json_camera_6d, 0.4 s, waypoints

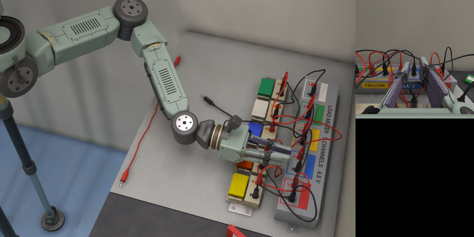R 251 88 1205, 95 26 -19, -32 71 -63, 22. Base. Camera 1084, -1 -64 -77
{"arm": {"position": [0.251, 0.088, 1.205], "rotation": [0.025, -0.654, -0.756, -0.321, 0.711, -0.625], "gripper": 0.022}, "base": [0.000, 0.000, 0.000]}

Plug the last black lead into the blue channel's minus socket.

{"arm": {"position": [0.208, 0.042, 1.177], "rotation": [-0.078, -0.827, -0.557, -0.555, 0.500, -0.664], "gripper": 0.022}, "base": [0.000, 0.000, 0.000]}
